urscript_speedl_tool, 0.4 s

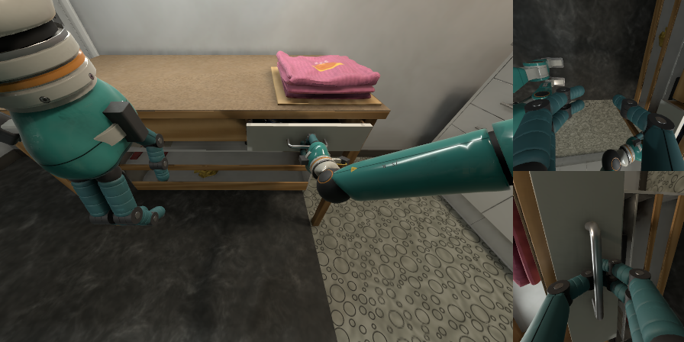R 162 336 451, 0 27 96, 1 96 -27, 0, tips 0 2 141, 12 2 143, -12 -1 143. L -142 190 147, 0 99 15, 0 -15 99, 40, tips 0 29 145, 12 -28 146, -12 -28 146. Base. Head 0 46. Camera 1044, 0 72 70, 100 0 0

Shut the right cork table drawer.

speedl(in_tool([0.000, 0.000, 0.000, 0.00, 0.00, 0.00]), a=5) # right
rq_move(255) # right
set_thumb([0.000, 0.000, 0.000]) # right
set_index([0.000, 0.000, 0.000]) # right
set_middle([0.000, 0.000, 0.000]) # right
speedl(in_tool([0.000, 0.000, 0.000, 0.00, 0.00, 0.00]), a=5) # left
rq_move(172) # left
set_thumb([0.000, 0.000, 0.000]) # left
set_index([0.000, 0.000, 0.000]) # left
set_middle([0.000, 0.000, 0.000]) # left
set_base([0.034, 0.000, 0.000])
set_head([0.00, 0.00])
